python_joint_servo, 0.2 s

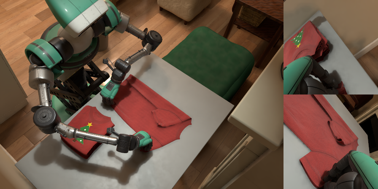R joints 98 43 -82 70 115 -66 -71, 649 -174 797, 16 1 -99, 4 100 1, 0, tips 14 41 125, 22 51 126, 4 50 127, -13 47 122, -28 49 109. L joints 76 29 -69 125 72 -71 -5, 350 -78 796, 0 0 -100, 4 100 0, 0, tips 15 -38 125, 21 -51 126, 7 -50 126, -13 -47 122, -27 -49 109. Torso joints 126. Base. Camera 897 -595 1952, -31 47 -83, 79 61 5
right.servo_j([1.712, 0.755, -1.440, 1.223, 2.008, -1.144, -1.245])
right.gripper.move(0.000)
right.move_thumb(0.014, 0.041, 0.125)
right.move_index(0.022, 0.051, 0.126)
right.move_middle(0.004, 0.050, 0.127)
right.move_ring(-0.013, 0.047, 0.122)
right.move_little(-0.028, 0.049, 0.109)
left.servo_j([1.319, 0.509, -1.210, 2.179, 1.264, -1.243, -0.088])
left.gripper.move(0.000)
left.move_thumb(0.015, -0.038, 0.125)
left.move_index(0.021, -0.051, 0.126)
left.move_middle(0.007, -0.050, 0.126)
left.move_ring(-0.013, -0.047, 0.122)
left.move_little(-0.027, -0.049, 0.109)
torso.move(0.126)
base.move(0.000, 0.000, 0.000)

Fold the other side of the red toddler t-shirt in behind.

right.servo_j([1.708, 0.750, -1.441, 1.216, 2.009, -1.143, -1.251])
right.move_thumb(0.020, 0.079, 0.104)
right.move_index(0.019, 0.031, 0.115)
right.move_middle(0.005, 0.036, 0.119)
right.move_little(-0.028, 0.050, 0.109)
left.servo_j([1.316, 0.511, -1.213, 2.176, 1.263, -1.241, -0.093])
left.move_thumb(0.020, -0.077, 0.104)
left.move_index(0.019, -0.028, 0.115)
left.move_middle(0.005, -0.038, 0.120)
left.move_ring(-0.013, -0.048, 0.122)
